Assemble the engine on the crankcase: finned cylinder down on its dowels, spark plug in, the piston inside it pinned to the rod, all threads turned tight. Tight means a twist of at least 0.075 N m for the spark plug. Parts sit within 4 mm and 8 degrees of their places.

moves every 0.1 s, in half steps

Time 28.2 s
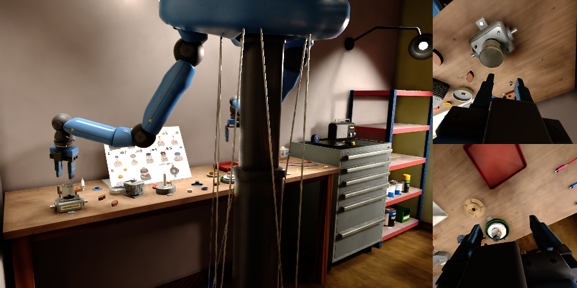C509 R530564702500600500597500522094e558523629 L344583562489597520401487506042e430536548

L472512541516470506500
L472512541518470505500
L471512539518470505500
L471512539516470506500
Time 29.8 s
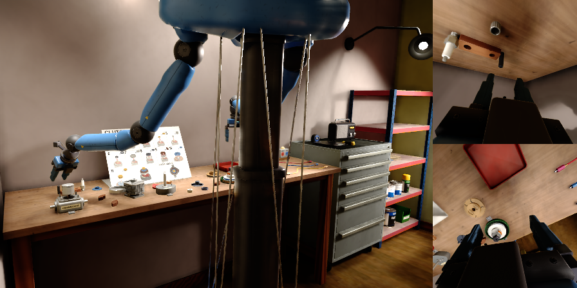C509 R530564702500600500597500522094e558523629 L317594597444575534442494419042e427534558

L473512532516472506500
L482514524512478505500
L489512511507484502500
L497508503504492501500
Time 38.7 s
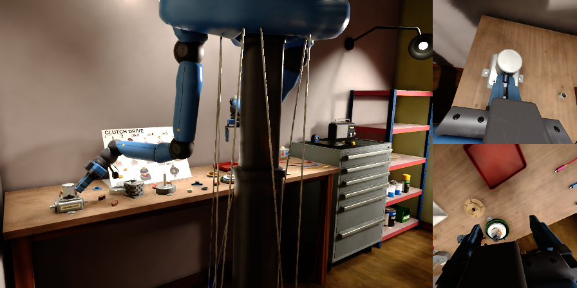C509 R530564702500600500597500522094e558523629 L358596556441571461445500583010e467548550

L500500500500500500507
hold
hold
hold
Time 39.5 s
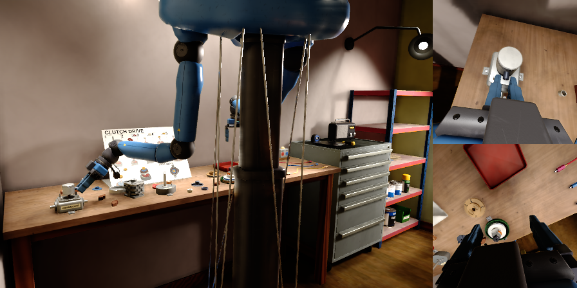C509 R530564702500600500597500522094e558523629 L360596557441571461445500583017e468548549

L517498510
L510498508
L503500503
hold
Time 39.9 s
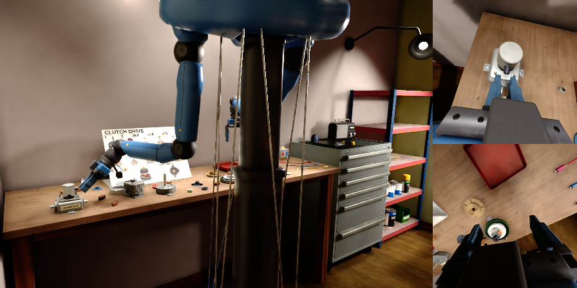C509 R530564702500600500597500522094e558523629 L362596558441571461445500583017e470548549

L500500500
L500498500500500500483
hold
hold
hold
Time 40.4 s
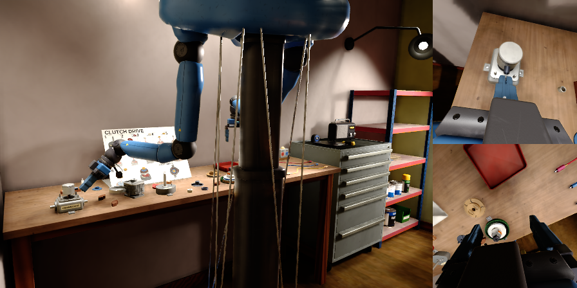C509 R530564702500600500597500522094e558523629 L362596558441571461445500583000e470548549

hold
hold
L498500499
L495500495
L492500492
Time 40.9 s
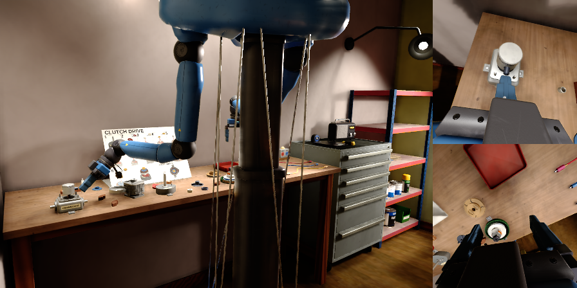C509 R530564702500600500597500522094e558523629 L361596558441571461445500583000e469548549

L490500492
L490500494
L490500494
L490500492
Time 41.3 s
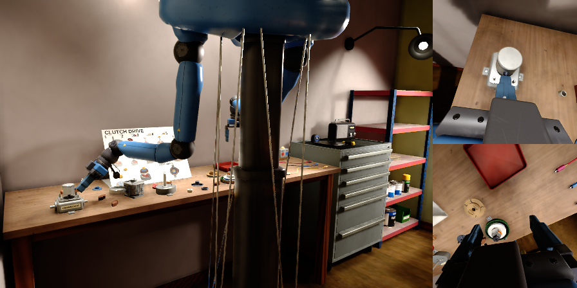C509 R530564702500600500597500522094e558523629 L359596556441571461445500583000e468548549

L490500492
L492498494
hold
hold
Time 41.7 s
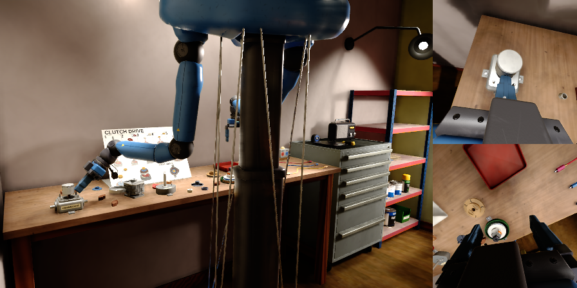C509 R530564702500600500597500522094e558523629 L358596555441571461445500583000e467548550

L498498499
hold
L505498505500502500500
L521496515499504498500
L533492524500510492540
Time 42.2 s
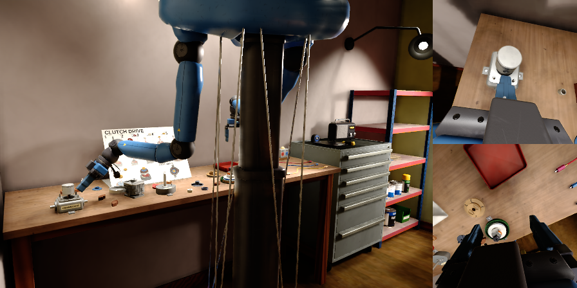C509 R530564702500600500597500523094e558523629 L360596557441571462446500584000e468548549

L538486531498520486540
L539482537499526482540
L539480537499528480540
L537480538499530480540
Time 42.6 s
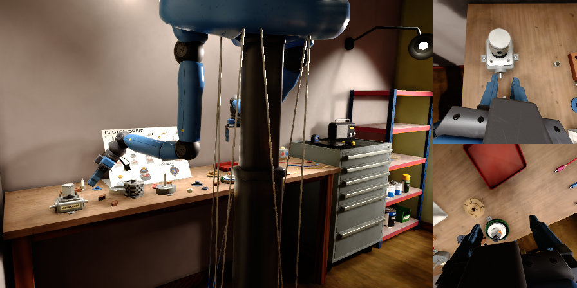C509 R530564702500600500597500522094e558523629 L368592565445578472463507593028e473548547

L537482536501528479540
L539482535501528479540
L541482537499528480538
L541482537499528480500
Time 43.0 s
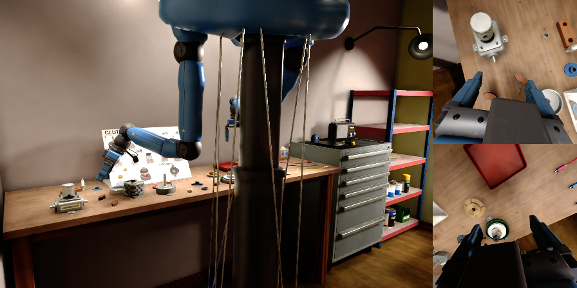C509 R530564702500600500597500522094e558523629 L378587574454587484489512599092e475548546

L539484535499528480500
L539486535498530478500
L540488535500530477500
L540490535501528479500
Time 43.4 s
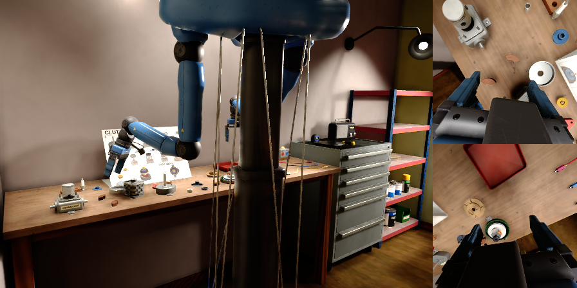C509 R530564702500600500597500522094e558523629 L387584582466594493514513598094e474548547

L540494535499528480500
L540500535499528480500
L542506534501528479500
L542514534500528477500
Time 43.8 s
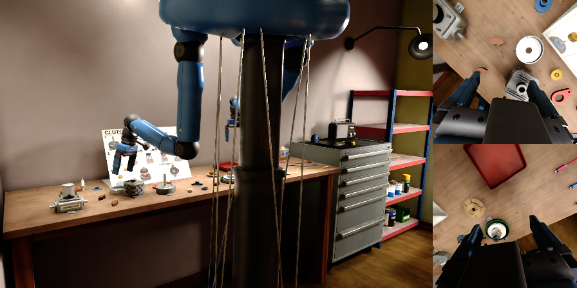C509 R530564702500600500597500522094e558523629 L397585590480598498537509593094e473548548

L540522533498528478500
L537526529499528480500
L535528528501526481500
L526526520500522484500
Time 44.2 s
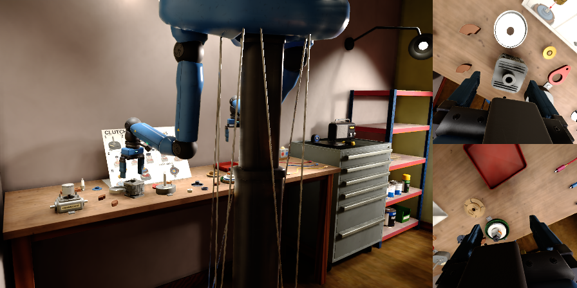C509 R530564702500600500597500522094e558523629 L405591597495600500556503583094e470548550

L515520510499516490500
L507512504500508494500
L502506501
hold
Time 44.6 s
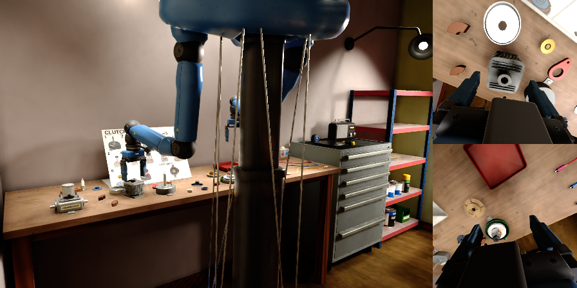C509 R530564702500600500597500522094e558523629 L406593598500600500561501579094e469548551

L500500500500502500500
hold
hold
L499518498
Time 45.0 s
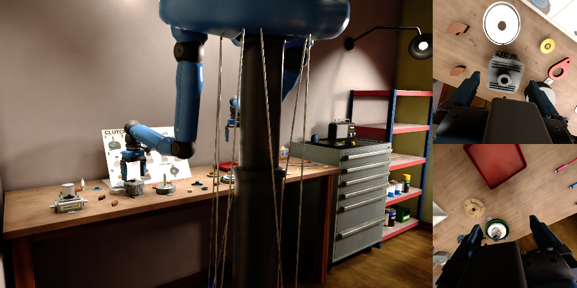C509 R530564702500600500597500522094e558523629 L406594598500600500561501579094e469548551

L499538498
L499542498502498499500
L500538500
L500536500500500500500
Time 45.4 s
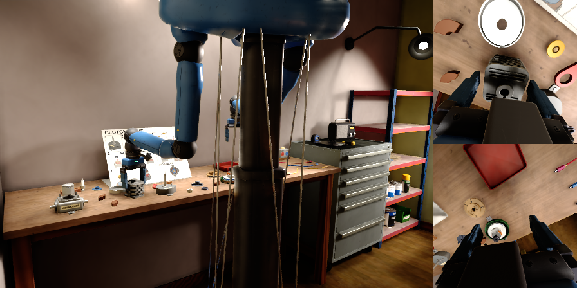C509 R530564702500600500597500522094e558523629 L406603598500600500561500579094e470548550

L500530500
L500516500
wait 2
L500498500500500500460
L500498500500500500460
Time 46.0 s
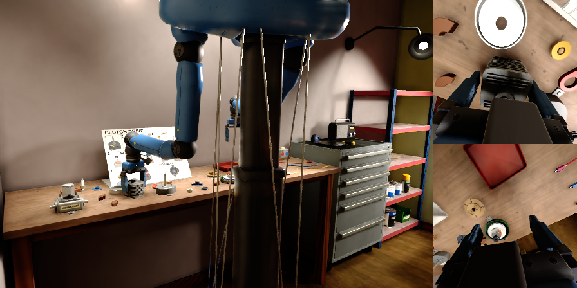C509 R530564702500600500597500522094e558523629 L406606598500600500561500579094e470548550

L500500500500500500460
hold
L500500500500500500460
L500498500500500500490
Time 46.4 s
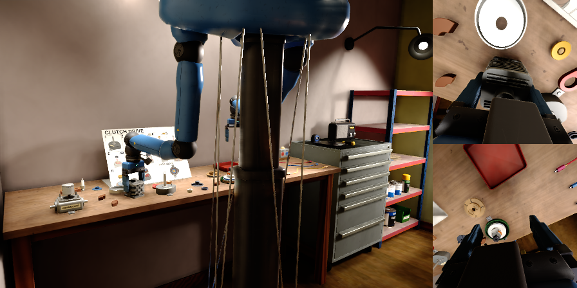C509 R530564702500600500597500522094e558523629 L406606598500600500561500579077e470548550

L500498500500500500490
L500498500500500500490
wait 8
L500496500
hold
hold
L500476500
L497458497500498500500
L486452485500490500500
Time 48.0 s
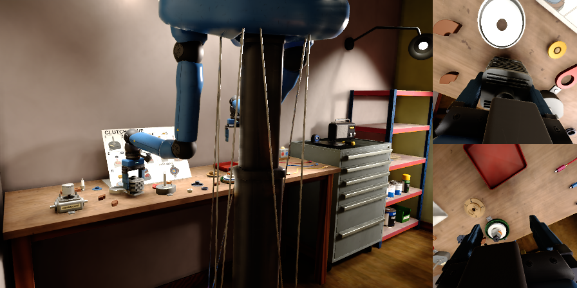C509 R530564702500600500597500522094e558523629 L405602597500600500561500580077e470548550

L470448473500480500500
L457450462500472500500
L449456456500466500500
L446458455501464502500
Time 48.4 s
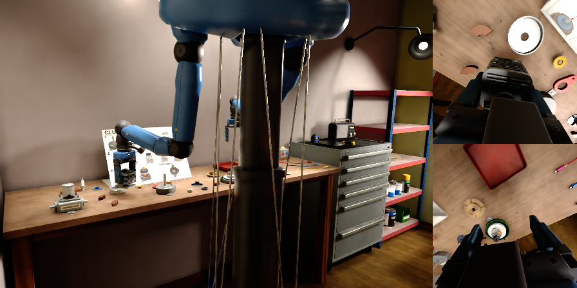C509 R530564702500600500597500522094e558523629 L397592590500600500543500590077e465548552

L447458456501464504500
L447456456502464506500
L449458456502464508500
L449460456504464507500
